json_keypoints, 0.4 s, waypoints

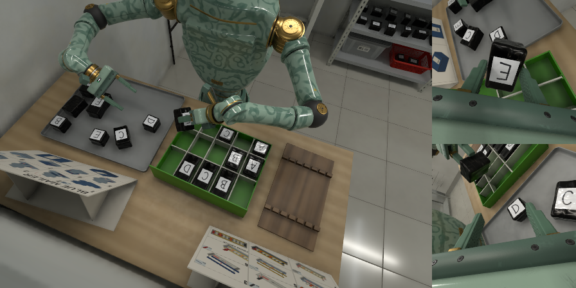R 501 -232 159, 3 85 -53, 82 -32 -48, 72. L 491 14 159, -3 -75 -66, -74 46 -49, 56. Base. Camera 937 265 880, -47 -15 -87, -37 93 4
{"right": {"points": [497.3, -333.7, 223.2, 463.0, -217.3, 181.3, 538.0, -247.1, 137.6]}, "left": {"points": [493.7, 104.6, 238.1, 462.5, 31.6, 140.5, 518.5, -3.1, 177.8]}, "base": [0.0, 0.0, 0.000]}

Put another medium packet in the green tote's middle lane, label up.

{"right": {"points": [513.1, -401.5, 232.0, 492.2, -299.3, 156.9, 540.4, -363.5, 112.3]}, "left": {"points": [501.8, 60.6, 246.0, 483.5, 36.8, 124.2, 513.9, -22.9, 153.2]}}
